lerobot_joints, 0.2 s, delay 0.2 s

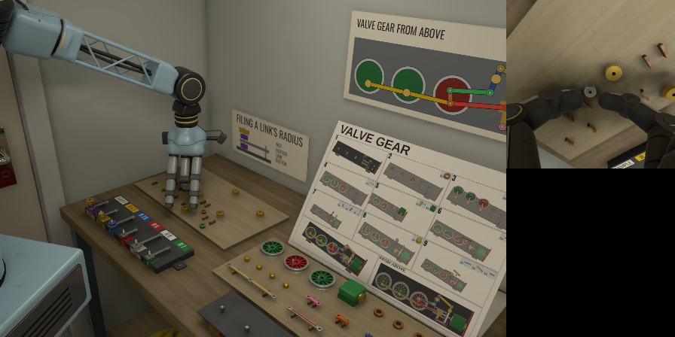R joints -37 75 -62 88 -108 -64 -55, 805 14 28, -1 0 -100, -97 -22 1, 17, tips 0 -21 158, 30 124 157, 0 19 160, -30 124 157. Torso joints 598. Base. Camera -212 -430 612, 87 23 -44, 26 -97 1
{"j1.pos": -37.4, "j2.pos": 74.9, "j3.pos": -61.9, "j4.pos": 87.9, "j5.pos": -108.3, "j6.pos": -63.6, "j7.pos": -55.3, "grip.pos": 11, "thumb_x.pos": 0.0, "thumb_y.pos": -21.1, "thumb_z.pos": 158.0, "index_x.pos": 30.3, "index_y.pos": 124.4, "index_z.pos": 157.0, "middle_x.pos": 0.0, "middle_y.pos": 19.1, "middle_z.pos": 159.9, "ring_x.pos": -30.3, "ring_y.pos": 124.2, "ring_z.pos": 157.1, "t1.pos": 598.0, "forward.pos": 0.0, "left.pos": 0.0, "turn_left.pos": 0.0}

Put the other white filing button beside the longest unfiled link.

{"j1.pos": -37.3, "j2.pos": 75.6, "j3.pos": -61.3, "j4.pos": 87.8, "j5.pos": -107.8, "j6.pos": -63.0, "j7.pos": -55.0, "grip.pos": 11, "thumb_x.pos": 0.0, "thumb_y.pos": -20.6, "thumb_z.pos": 158.0, "index_x.pos": 30.3, "index_y.pos": 124.1, "index_z.pos": 157.6, "middle_x.pos": 0.0, "middle_y.pos": 18.8, "middle_z.pos": 159.9, "ring_x.pos": -30.3, "ring_y.pos": 123.7, "ring_z.pos": 157.3, "t1.pos": 598.0, "forward.pos": 0.0, "left.pos": 0.0, "turn_left.pos": 0.0}
